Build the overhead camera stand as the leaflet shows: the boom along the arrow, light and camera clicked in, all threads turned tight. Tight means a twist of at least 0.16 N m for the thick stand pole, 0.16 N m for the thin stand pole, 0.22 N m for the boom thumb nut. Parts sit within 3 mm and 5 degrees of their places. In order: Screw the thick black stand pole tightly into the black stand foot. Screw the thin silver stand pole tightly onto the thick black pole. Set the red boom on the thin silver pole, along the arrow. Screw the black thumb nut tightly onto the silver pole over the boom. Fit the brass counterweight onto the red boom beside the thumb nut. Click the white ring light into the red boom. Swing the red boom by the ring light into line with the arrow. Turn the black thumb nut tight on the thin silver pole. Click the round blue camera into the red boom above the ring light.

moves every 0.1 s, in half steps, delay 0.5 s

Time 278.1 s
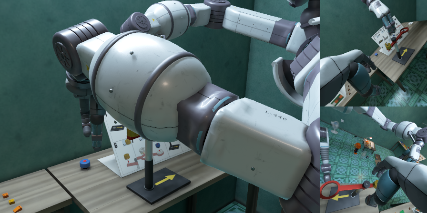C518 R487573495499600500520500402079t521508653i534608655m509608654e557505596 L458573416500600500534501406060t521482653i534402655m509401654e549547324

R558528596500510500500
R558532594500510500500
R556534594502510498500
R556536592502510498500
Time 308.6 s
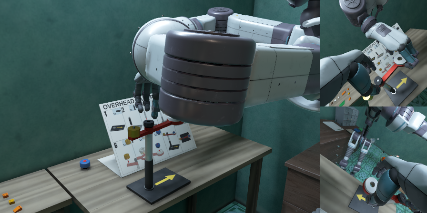C518 R511592513500600500570500429076t521510653i533606654m509606654e563515606 L487580486500600500550500413054t521479653i534405655m509405654e512523349

Rt500507500i500495500m500495500
Ri500495500
Rt500505500i500495500m500495500
Rt500504500i500495500m500495500
Ri500495500m500495500
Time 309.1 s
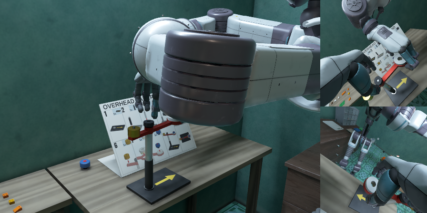C518 R511594513500600500570500429075t521510653i533606654m509606654e563516606 L487580486500600500550500413054t521479653i534405655m509405654e512523349

Rt500503500i500495500m500495500
Rt500503500i500495500m500495500
Rt500504500i500495500m500495500
Rt500504500i500495500m500495500
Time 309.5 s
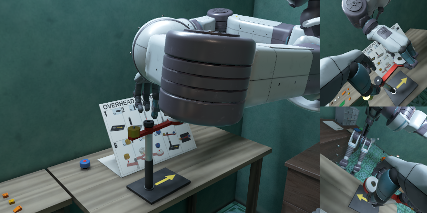C518 R511594513500600500570500429062t521517653i533600654m509600654e563516606 L487580486500600500550500413054t521479653i534405655m509405654e512523349

Rt501500500i501500500m500499500
Rt501505499i500499499m500499499
Rt501510499i499497500m500497499
Rt501512499i499495500m500495499
